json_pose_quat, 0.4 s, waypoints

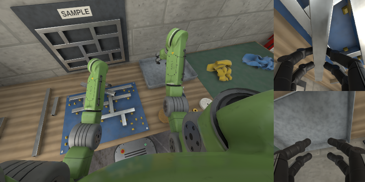R 585 -335 178, 44 -13 -89, 27 96 0, 35, tips 18 -25 146, 18 26 146, -18 25 146, -18 -25 146. L 544 158 76, 22 33 -92, -83 55 0, 19, tips 18 17 146, 18 -18 146, -18 -18 146, -18 17 146. Base. Camera 100 -18 666, 50 -13 -85, -25 -97 0
{"right": {"position": [0.585, -0.335, 0.178], "rotation": [0.231, 0.135, 0.963, -0.033], "gripper": 0.035, "thumb": [0.018, -0.025, 0.146], "index": [0.018, 0.026, 0.146], "middle": [-0.018, 0.025, 0.146], "ring": [-0.018, -0.025, 0.146]}, "left": {"position": [0.544, 0.158, 0.076], "rotation": [0.179, -0.464, 0.862, 0.095], "gripper": 0.019, "thumb": [0.018, 0.017, 0.146], "index": [0.018, -0.018, 0.146], "middle": [-0.018, -0.018, 0.146], "ring": [-0.018, 0.017, 0.146]}, "base": [0.000, 0.000, 0.000]}

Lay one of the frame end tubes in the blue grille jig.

{"right": {"position": [0.584, -0.335, 0.178], "gripper": 0.034, "index": [0.018, 0.025, 0.146], "middle": [-0.018, 0.026, 0.146]}, "left": {"position": [0.473, 0.045, 0.072], "rotation": [0.192, -0.255, 0.946, 0.052], "gripper": 0.005, "thumb": [0.018, 0.000, 0.139], "index": [0.018, 0.005, 0.136], "middle": [-0.018, 0.008, 0.134], "ring": [-0.018, -0.007, 0.135]}}
